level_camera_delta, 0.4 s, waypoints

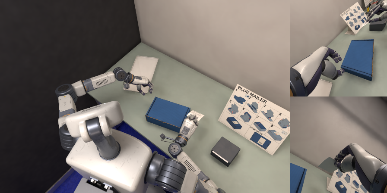R 132 1158 652, 49 46 74, 27 -89 38, 0, tips 16 39 124, 23 50 125, 6 50 124, -10 43 56, -22 42 51. L -131 1162 859, 20 96 -19, -95 14 -27, 29, tips 15 -25 124, 23 -69 125, 6 -69 125, -10 -40 66, -22 -40 59. Base. Camera 1352, -10 81 58, 99 12 0

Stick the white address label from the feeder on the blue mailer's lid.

R421513569506489496500t501508497i499495498m500497498r500499500l501499501 L529522491512533506499t500500500i500500500m500500500r500500500l500500500 B500500500
